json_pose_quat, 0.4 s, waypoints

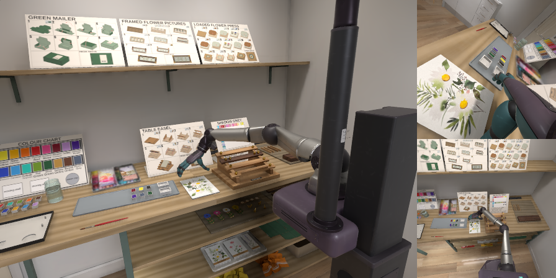R 683 263 44, 0 1 -100, -1 100 1, 96, tips 16 -37 106, 21 130 107, 4 130 108, -13 131 105, -31 125 84. Base. Camera -432 641 580, 89 -37 -27, -40 -92 -4
{"arm": {"position": [0.683, 0.263, 0.044], "rotation": [0.000, 0.003, -1.000, -0.003], "gripper": 0.096, "thumb": [0.016, -0.037, 0.106], "index": [0.021, 0.130, 0.107], "middle": [0.004, 0.130, 0.108], "ring": [-0.013, 0.131, 0.105], "little": [-0.031, 0.125, 0.084]}, "base": [0.000, 0.000, 0.000]}

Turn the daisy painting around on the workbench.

{"arm": {"position": [0.622, 0.266, 0.037], "rotation": [0.000, -0.002, -1.000, -0.002], "thumb": [0.015, -0.036, 0.107], "ring": [-0.013, 0.130, 0.105], "little": [-0.030, 0.125, 0.084]}}
